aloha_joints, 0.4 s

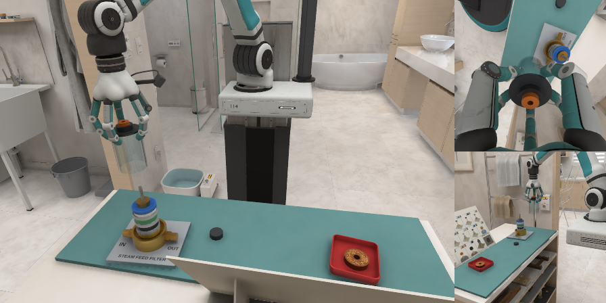R joints 26 22 95 0 63 6, 549 -242 281, 0 0 -100, 84 -54 0, 67, tips 0 -41 147, 39 -12 146, 24 34 146, -25 34 146, -40 -13 146. Torso joints 753. Base. Camera 1131 152 553, -86 -21 -46, -22 98 -4
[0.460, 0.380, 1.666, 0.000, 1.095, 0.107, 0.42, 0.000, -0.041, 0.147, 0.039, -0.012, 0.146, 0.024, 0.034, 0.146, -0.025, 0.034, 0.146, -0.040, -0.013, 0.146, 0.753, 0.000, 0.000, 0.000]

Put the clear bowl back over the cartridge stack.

[0.331, 0.479, 1.463, -0.004, 1.200, -0.356, 0.33, 0.000, -0.022, 0.140, 0.017, -0.006, 0.138, 0.010, 0.014, 0.138, -0.010, 0.014, 0.138, -0.017, -0.006, 0.138, 0.753, 0.000, 0.000, 0.000]
